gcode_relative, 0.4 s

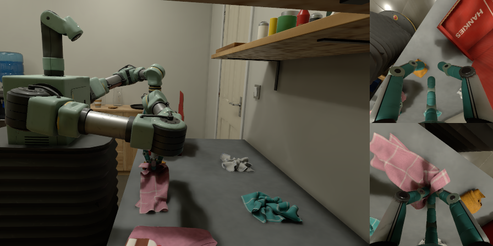R 364 12 93, 0 -1 -100, 0 100 -1, 0, tips 0 -13 147, 5 2 147, -5 3 147. L 357 302 191, 0 0 -100, 34 94 0, 33, tips 0 24 147, 21 -12 147, -21 -12 146. Base. Camera 386 -898 443, 10 98 -20, 100 -9 4

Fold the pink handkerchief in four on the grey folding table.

T1 G91 G1 X-0.7 Y50.1 Z-5.0 A0.0 B0.0 C0.0 S12.6
T2 G91 G1 X0.0 Y0.0 Z0.0 A0.0 B0.0 C0.0 S33.0
